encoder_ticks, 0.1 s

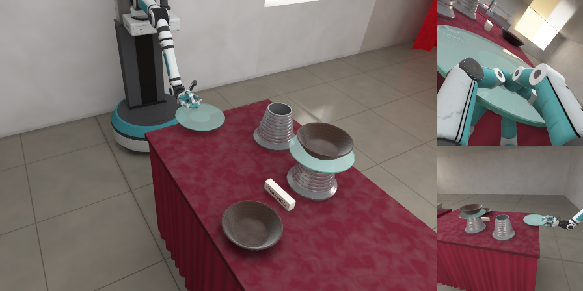R joints 1 84 63 0 -65 109, 920 -10 47, 99 -1 14, 3 -95 -32, 9, tips 0 -13 142, 4 -3 138, 8 6 141, -10 10 142, -14 0 142. Torso joints 625. Base. Camera 2217 -569 945, -68 37 -63, 45 89 5
2056,3000,2767,2048,1309,3287,9,0,-13,142,4,-3,138,8,6,141,-10,10,142,-14,0,142,625,0,0,2048

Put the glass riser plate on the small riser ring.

2053,2961,2797,2052,1299,3286,13,0,7,127,-17,5,119,-11,-15,117,11,-15,116,17,5,116,625,0,0,2048
